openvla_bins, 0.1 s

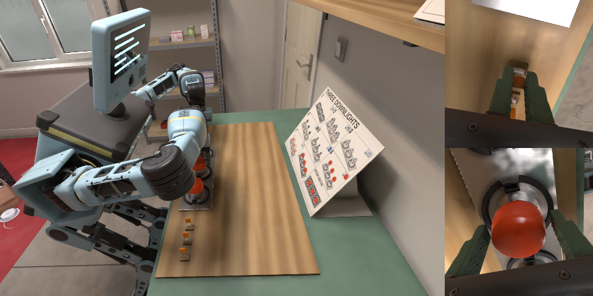R -93 59 929, 7 79 61, -100 5 6, 72. L -97 -71 1138, 7 81 58, -100 5 6, 15. Base. Camera 643, -8 -82 -57

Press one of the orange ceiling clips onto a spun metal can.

128 127 127 127 128 129 166 128 128 128 128 128 128 0 128 128 128
